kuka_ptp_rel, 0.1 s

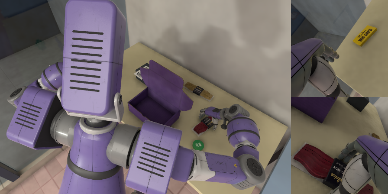R joints 54 64 -36 81 100 -60 -61, 485 -363 15, 0 0 -100, 54 84 -1, 80, tips 15 0 124, 21 94 125, 4 95 125, -13 95 122. L joints 54 64 -25 125 37 -97 71, 470 341 151, 0 0 -100, -82 -57 0, 96, tips 15 12 123, 21 -106 124, 4 -106 125, -13 -107 122. Torso joints 427. Base. Camera -127 -229 893, 59 23 -77, 34 -94 -2

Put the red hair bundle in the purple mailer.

R: PTP_REL {A1 0.01, A2 -0.12, A3 0.03, A4 -0.22, A5 0.07, A6 -0.02, A7 -0.20}
R: GRIP(78.6)
R: SET_thumb({thumb_x -0.4, thumb_y 1.1, thumb_z 0.1})
R: SET_index({index_x 0.0, index_y -2.1, index_z -0.6})
R: SET_middle({middle_x 0.0, middle_y -1.6, middle_z -0.1})
R: SET_ring({ring_x 0.0, ring_y -2.1, ring_z 0.0})
L: PTP_REL {A1 0.09, A2 -0.08, A3 -0.06, A4 -0.05, A5 -0.04, A6 -0.06, A7 -0.04}
